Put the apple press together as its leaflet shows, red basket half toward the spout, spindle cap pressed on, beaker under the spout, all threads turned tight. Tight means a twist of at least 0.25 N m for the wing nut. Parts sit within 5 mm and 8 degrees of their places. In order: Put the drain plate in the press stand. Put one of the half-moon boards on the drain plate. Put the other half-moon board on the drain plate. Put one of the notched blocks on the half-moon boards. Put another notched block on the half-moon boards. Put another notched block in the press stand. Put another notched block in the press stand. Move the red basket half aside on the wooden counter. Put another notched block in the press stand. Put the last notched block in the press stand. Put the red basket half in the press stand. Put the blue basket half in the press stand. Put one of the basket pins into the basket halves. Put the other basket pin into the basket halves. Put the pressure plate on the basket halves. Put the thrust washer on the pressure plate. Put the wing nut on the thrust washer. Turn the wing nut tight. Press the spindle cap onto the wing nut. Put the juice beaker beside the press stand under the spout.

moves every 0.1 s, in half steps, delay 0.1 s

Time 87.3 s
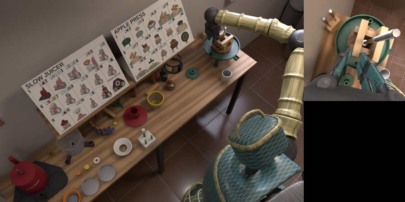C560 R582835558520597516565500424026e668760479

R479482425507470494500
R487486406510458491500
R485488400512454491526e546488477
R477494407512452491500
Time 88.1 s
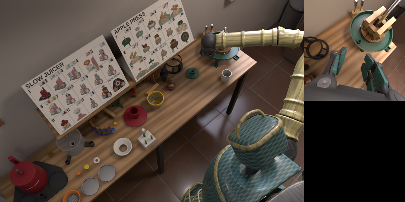C560 R568833524511588546598499479052e676753472

R408522467518456499500e452492513
R403520473521456500500e446494515
R399520472521454502500e447500517
R397522472520454505500e449504518
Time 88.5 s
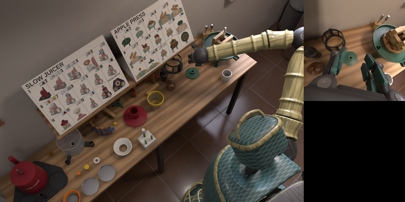C560 R547837517493580560599499513052e665751476

R398522474521454507500e451510518
R399522474521454507500e453514517
R399520472519456509500e458524520
R397520472520456513500
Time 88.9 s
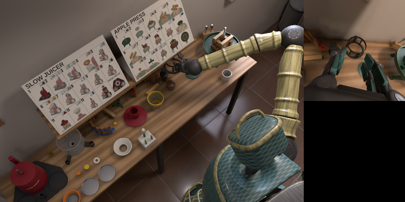C560 R525842511469570565589498545052e653754480

R398522474518454514500
R402520475516456514500
R411516477514460515500
R431514482511468511500
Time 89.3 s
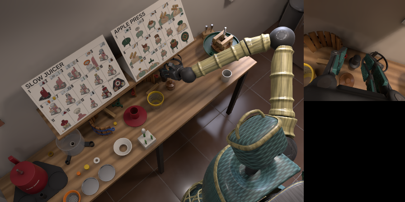C560 R503847505443558558571498571052e644761484

R453510488507476509500
R476504494504486507500
hold
hold
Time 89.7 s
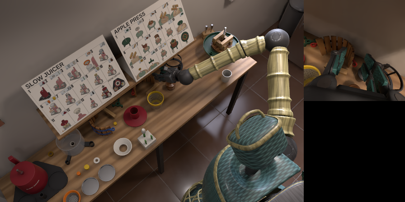C560 R497848503434553553562498578052e643766486

hold
hold
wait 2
R499500502
hold
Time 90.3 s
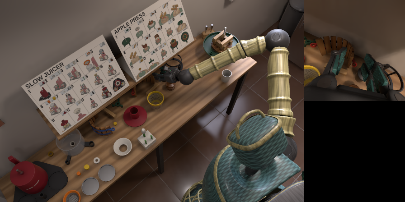C560 R497848503434553553562499578052e643766486

hold
hold
Re505512505
R500500500e515534510
Re520550513
